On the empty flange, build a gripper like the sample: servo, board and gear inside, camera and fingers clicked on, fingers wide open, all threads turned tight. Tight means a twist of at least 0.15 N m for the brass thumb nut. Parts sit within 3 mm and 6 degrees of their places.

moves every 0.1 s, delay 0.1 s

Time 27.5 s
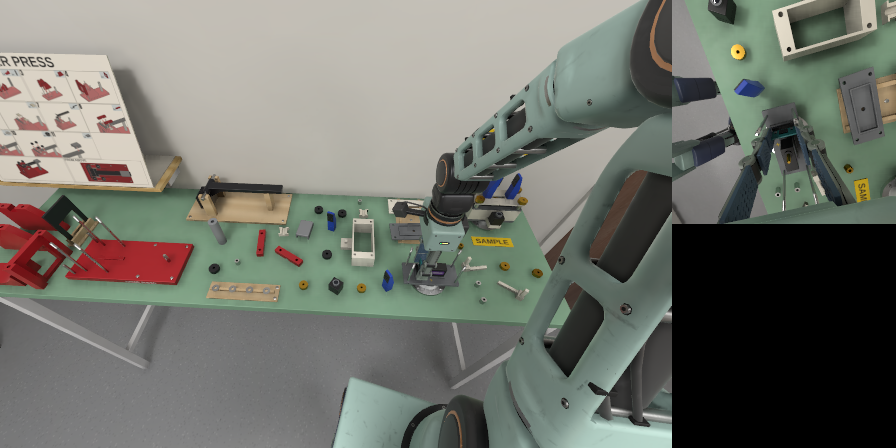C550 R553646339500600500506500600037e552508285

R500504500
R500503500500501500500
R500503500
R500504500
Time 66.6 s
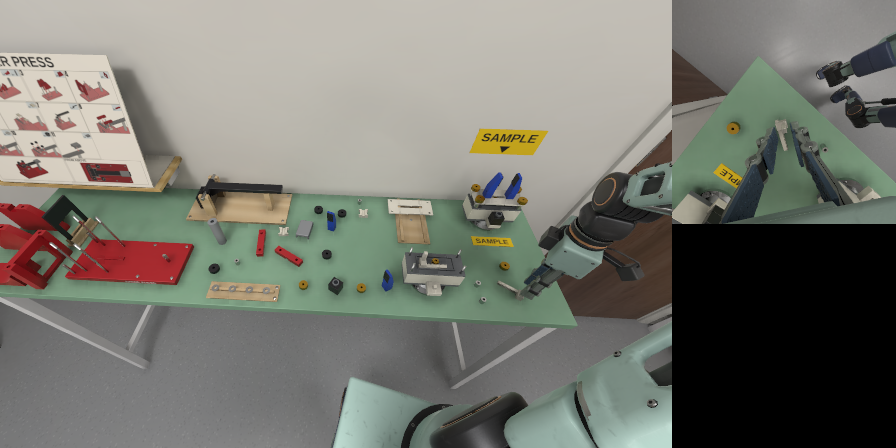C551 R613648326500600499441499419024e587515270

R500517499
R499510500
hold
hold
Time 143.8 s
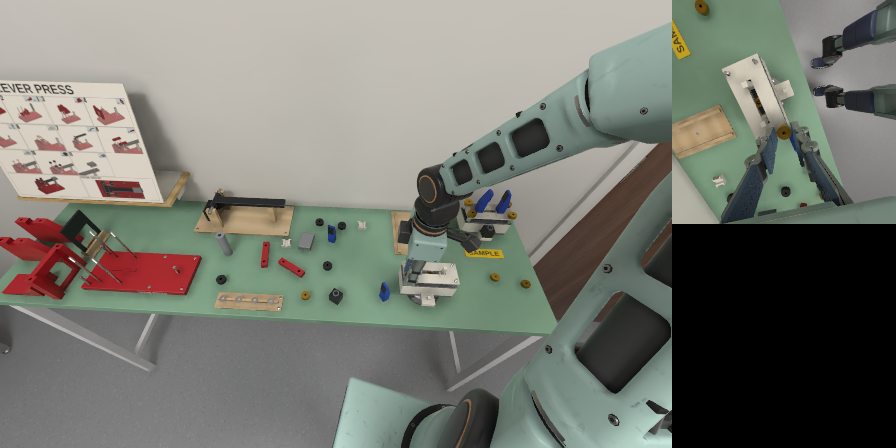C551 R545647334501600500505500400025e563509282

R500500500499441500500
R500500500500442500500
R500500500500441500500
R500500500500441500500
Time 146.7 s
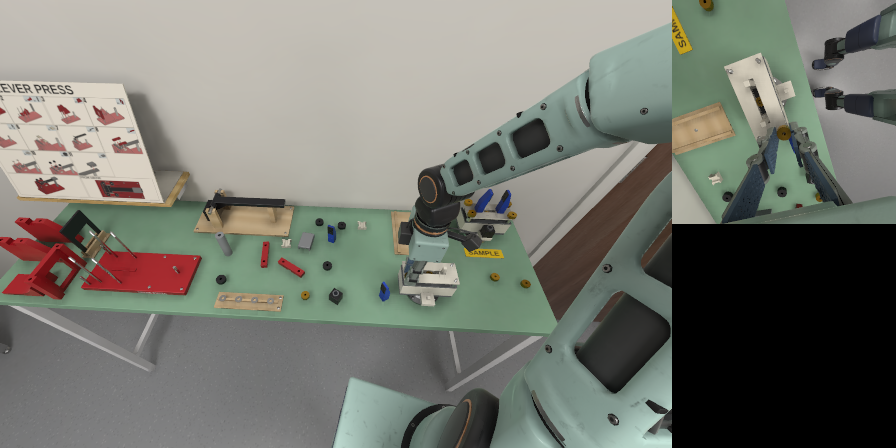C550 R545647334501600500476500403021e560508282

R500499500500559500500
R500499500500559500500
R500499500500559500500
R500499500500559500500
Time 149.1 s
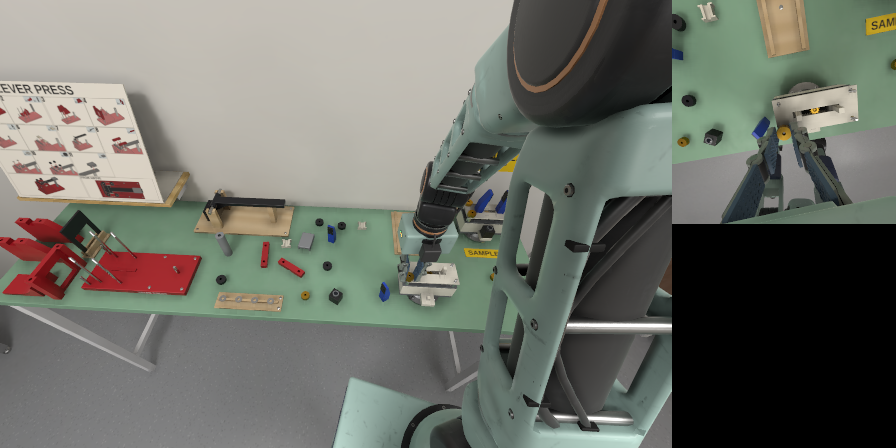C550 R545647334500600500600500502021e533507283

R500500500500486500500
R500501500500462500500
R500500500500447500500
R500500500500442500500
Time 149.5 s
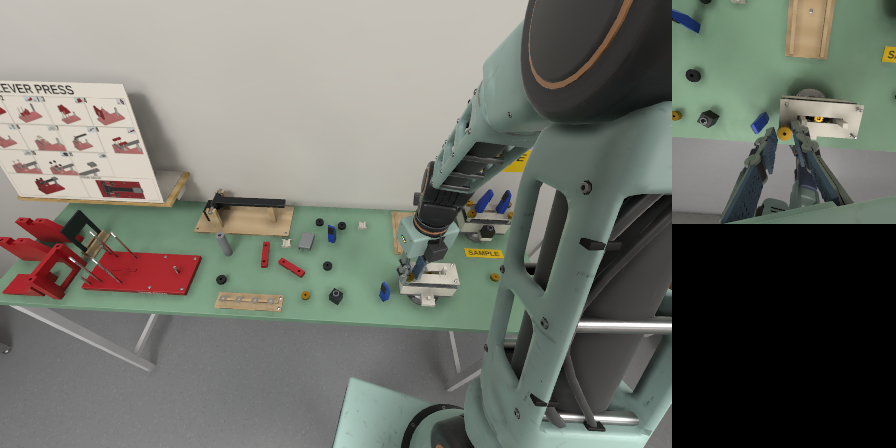C551 R545647334500600500588500547025e536507283

R500500499500440500500
R500500500500440500500
R500500500500441500500e515500499
R500500500500442500500
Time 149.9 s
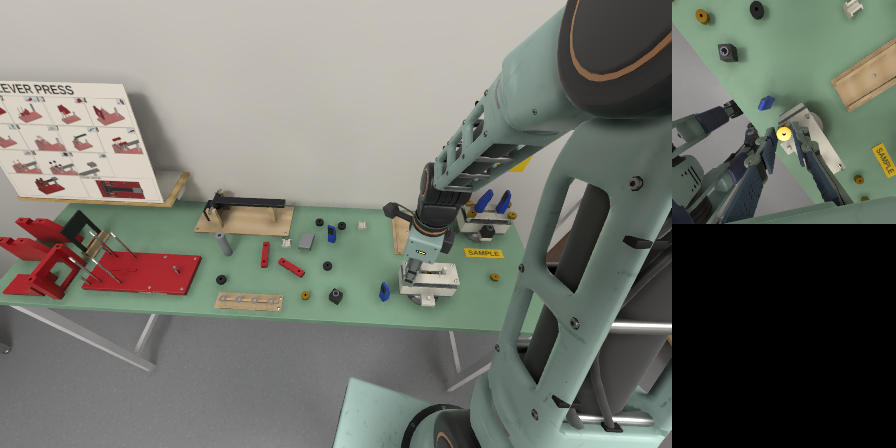C550 R545647334500600500517500599025e542506283

R501500500500441500500
R500500500500440500500
R500500500499442500500
R500500500499441500500
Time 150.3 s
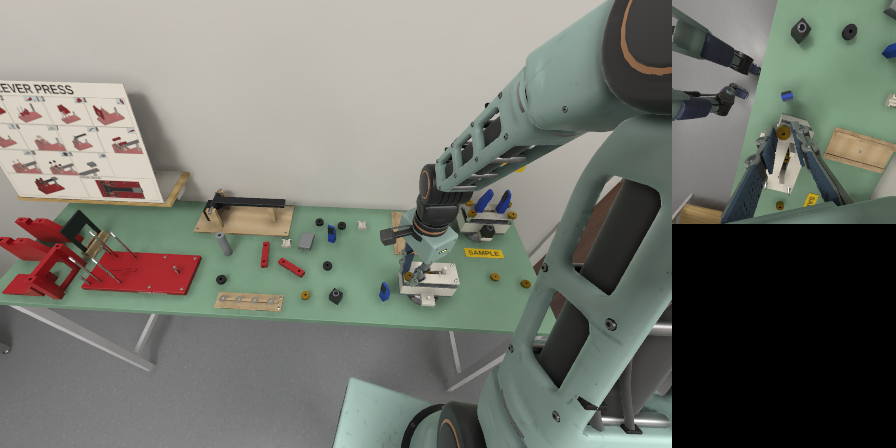C550 R545647334501600500434501575025e547506283

R500500500500440501500
R500500500500441501500
R500500500500441500500
R500500500500441500500
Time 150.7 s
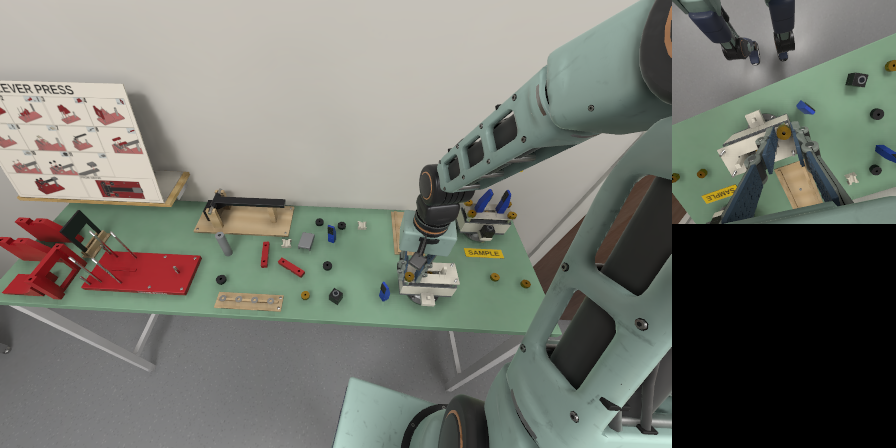C550 R545647334501600500400501494025e552507282

R500500499500442500500
R500500500500441500500
R500500500500441500500
R500500500500441500500
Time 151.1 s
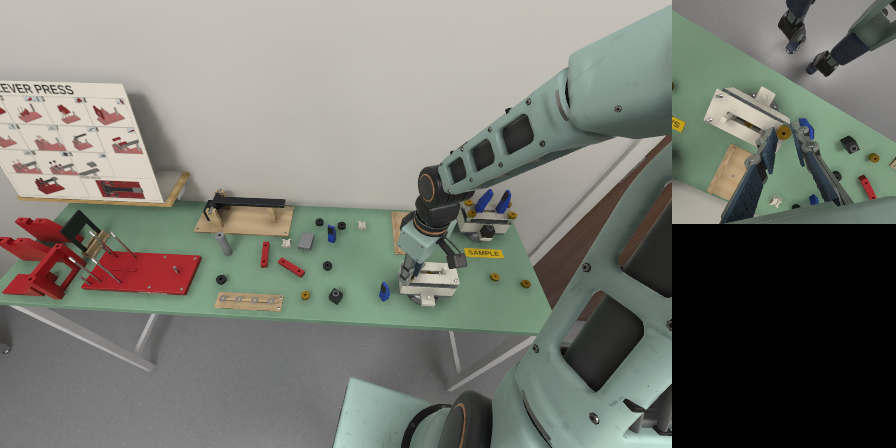C550 R545647334501600500442501419025e557507282

R500500500499441500500
R500500500499442500500
R500500501500441500500e521506500
R500501500500441500500
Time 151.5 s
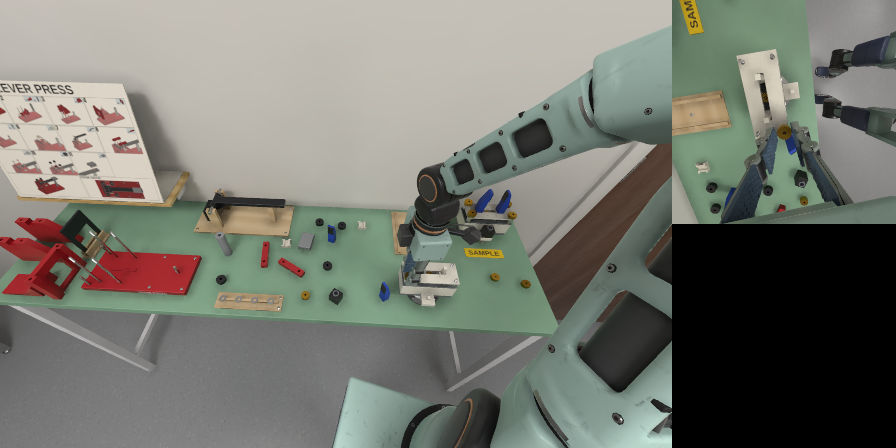C551 R545647334501600500528499404025e565510282

R500500500500441501500
R500500500500442501500
R501500500500441500500
R500500499500441500500
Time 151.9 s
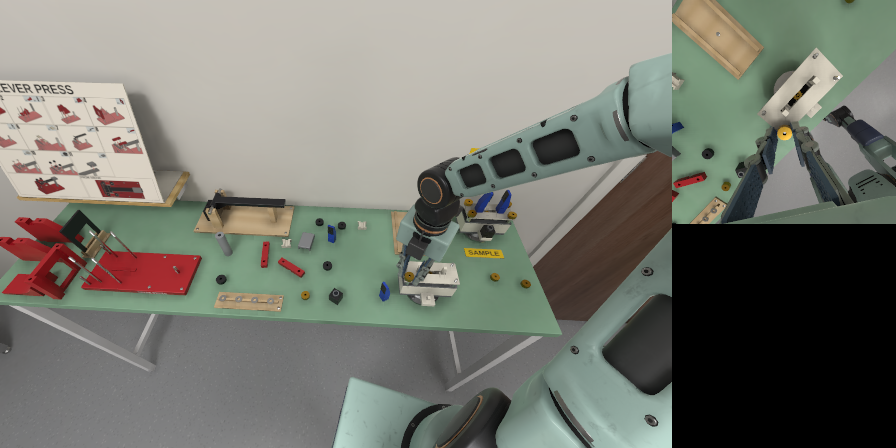C550 R545647334501600500592499461025e575513283

R500500500500441500500
R500501500500441500500
R500501500500455500500
R500500500500479501500
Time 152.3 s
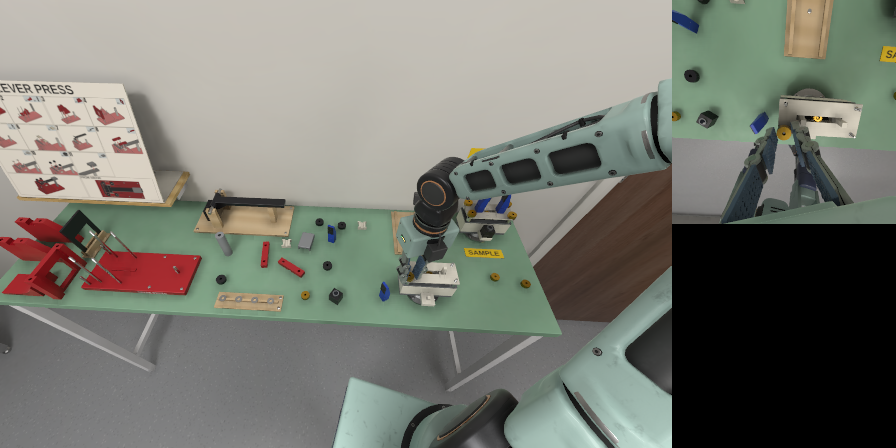C551 R545647334501600500591499541025e585519283

R500500500500495500500
R500500500500500500500
hold
R500500500500500500491
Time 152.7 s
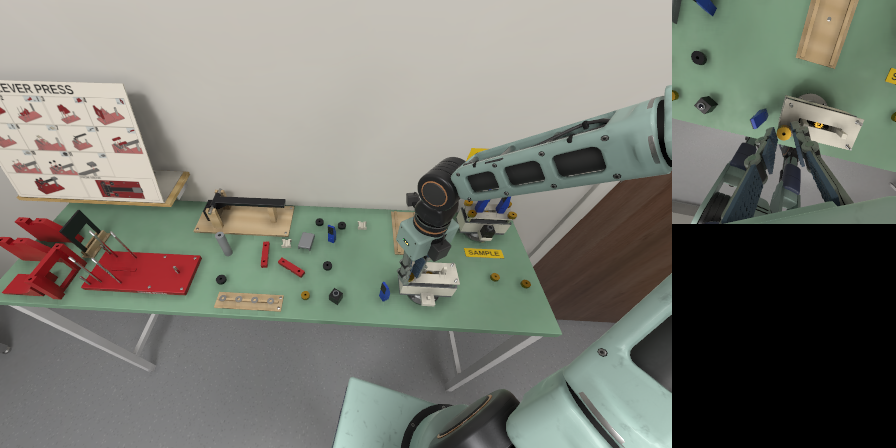C550 R545647334501600500589499545025e586519283

R500500500500500500500
hold
hold
R500500500500514500500
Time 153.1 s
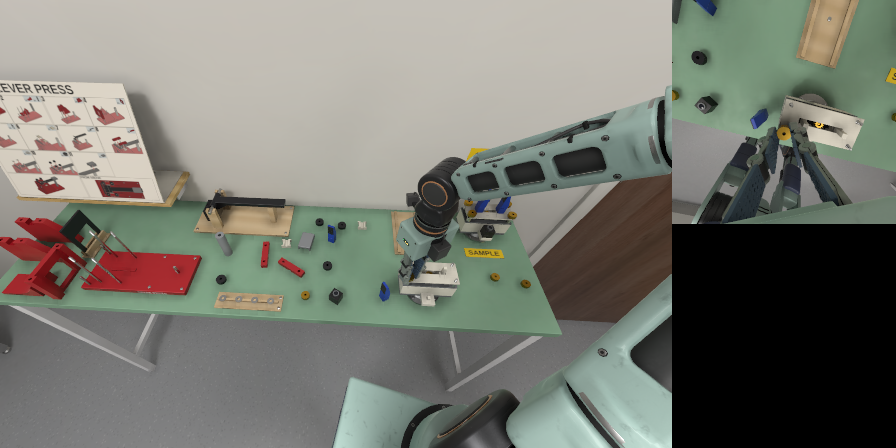C550 R545647334501600500589499545020e586519283

R500500500500537500500
R500500500500554500500
R500500500500559500500
R500500500500560499500
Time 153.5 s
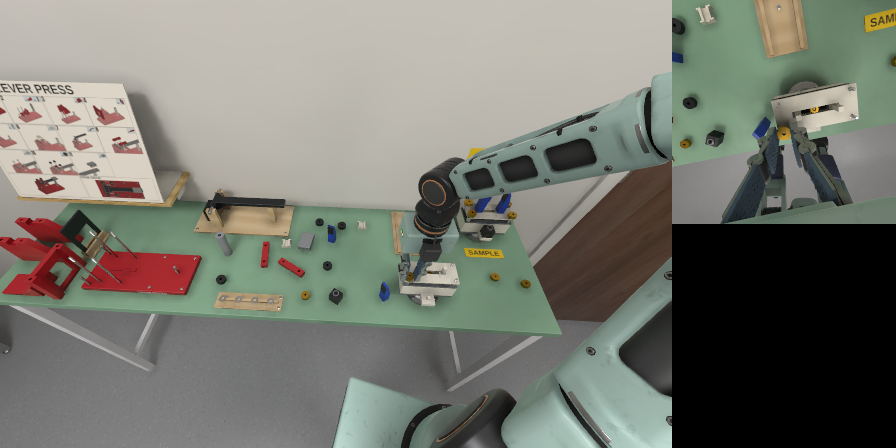C550 R545647334500600500597500477020e577514282

R500500500500559499500
R500500500500559499500
R499500500500558500500
R499500500500558500500
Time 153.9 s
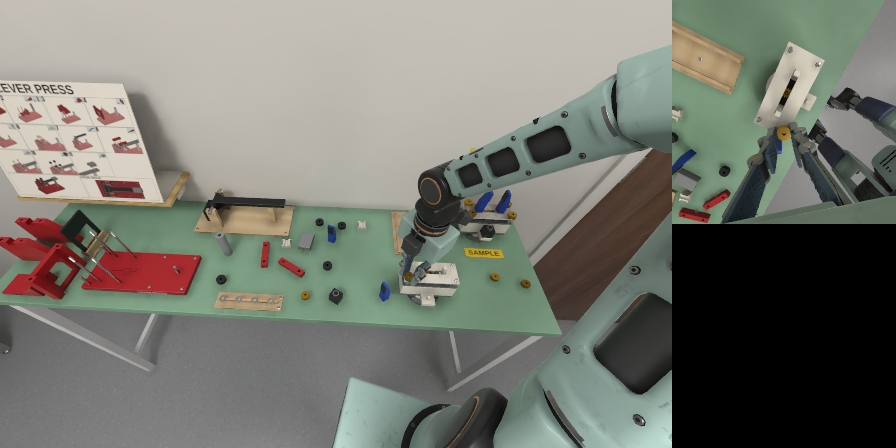C550 R545647334500600500542500409020e566510282

R499500500500559500500
R499500500500560500500
R499500500499559500500
R499500500499559500500
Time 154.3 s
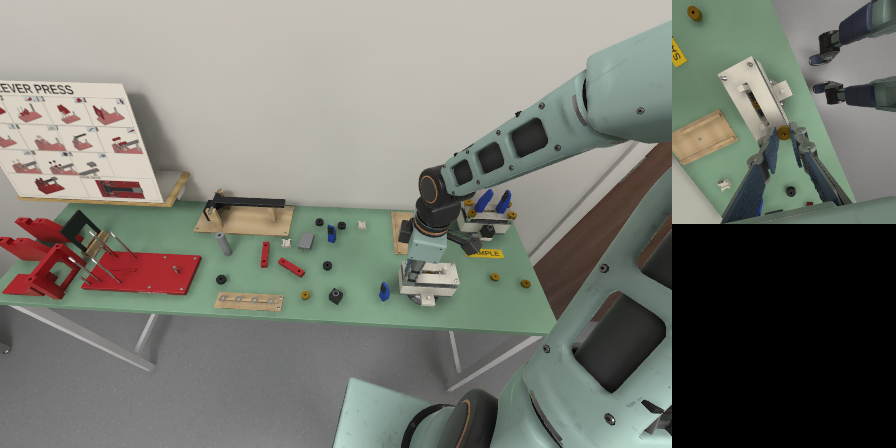C550 R545647334500600500456500410020e558508282

R499500501500559500500
R499500501500559500500
R499500501500559499500
R500500501500560499500
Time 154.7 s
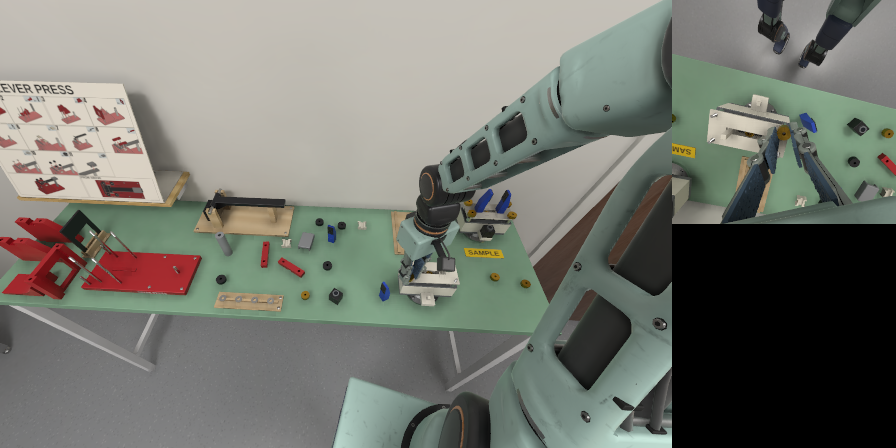C550 R545647334501600499402500478020e552507283

R500500501500559500500
R500500501501559500500e492499500
R500500500501559500500
R500500500500559500500
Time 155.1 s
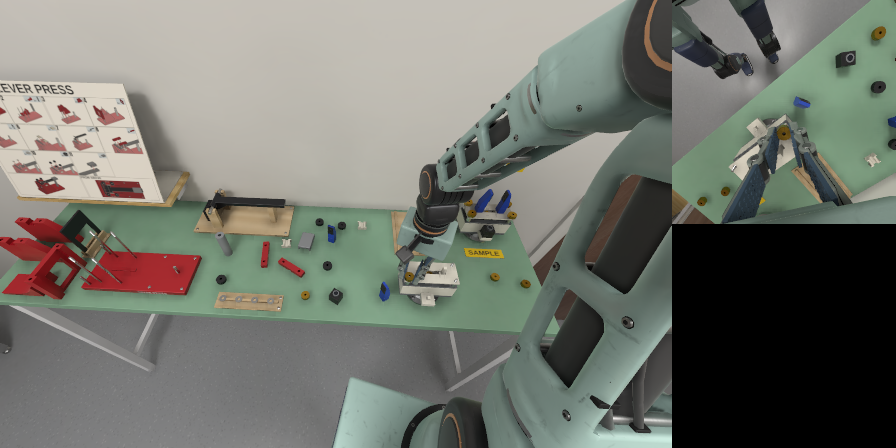C550 R545647334500600500416500554020e548507283

R500500500500559500500
R500500500500559499500
R500500500500559499500
R500500500500560500500
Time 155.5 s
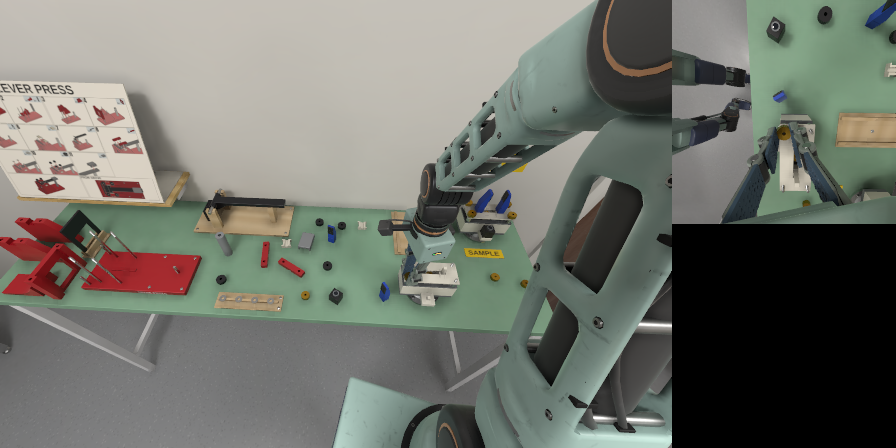C550 R545647334500600500501500600020e542506283

R500500500500559500500
R500500500500559500500
R500500500500558499500
R500500500500559499500
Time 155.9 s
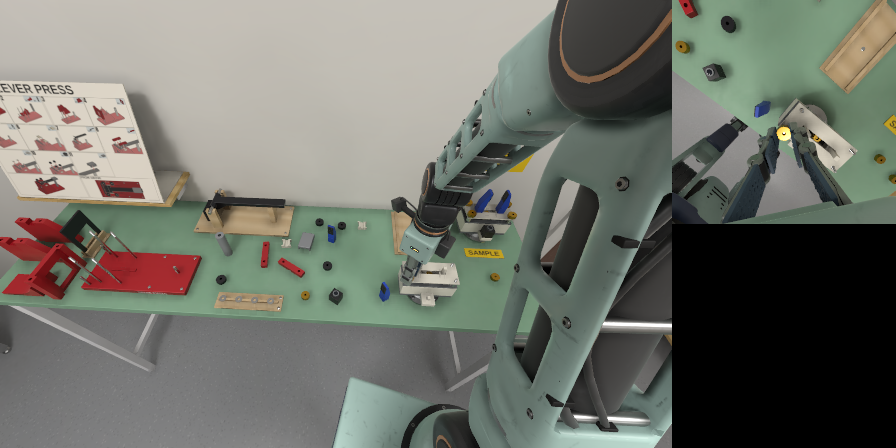C550 R545647334500600500578500562020e537507283

R500500500500560500500
R500500500500545500500
R499500500500522500500
hold
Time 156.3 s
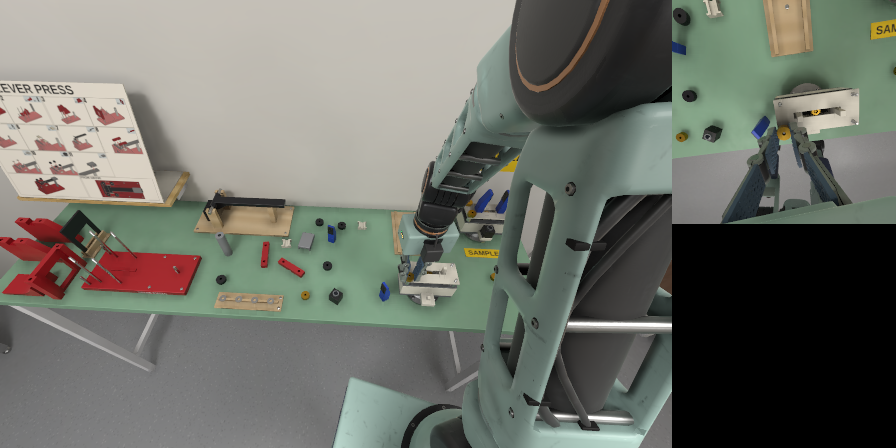C550 R545647334500600500600500504020e534507283

hold
R499500500500499500510
R499500500500499500505
R500500500
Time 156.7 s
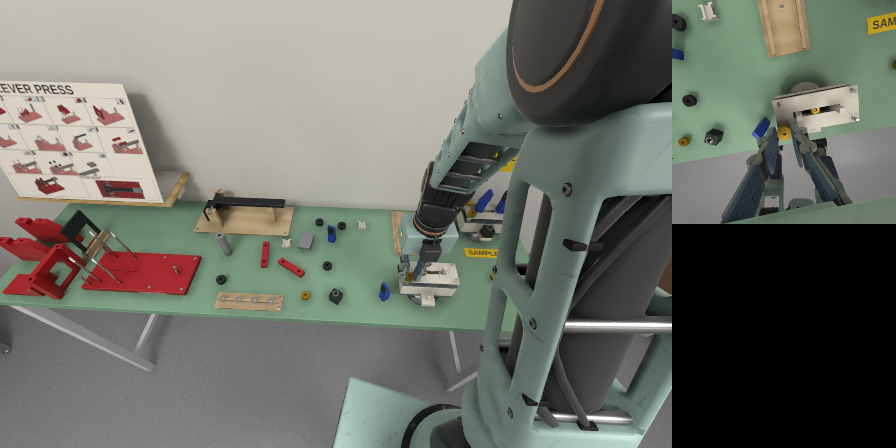C550 R545647334500600500600500502028e533507283

R501500500500500500500
R501500500500496500500
R500500500500475500500e509499499
R500500500500453500500
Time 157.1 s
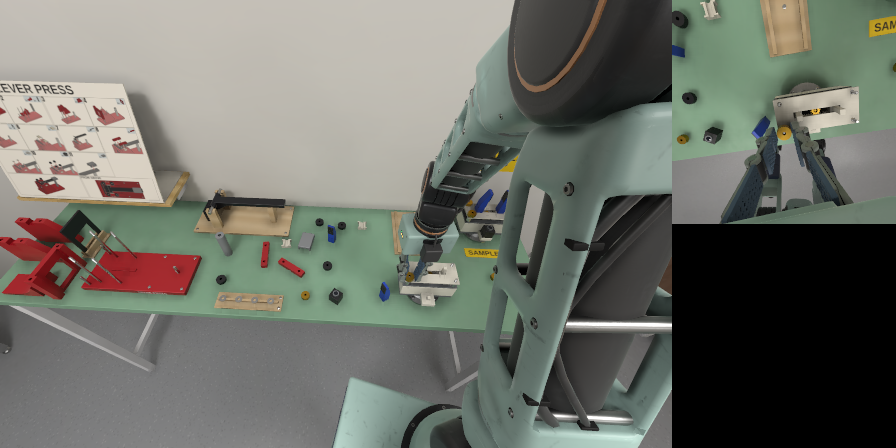C550 R545647334500600500598500518025e535507283

R500500500500443500500
R500500500500441500500
R500500500500440500500
R500499500500441500500
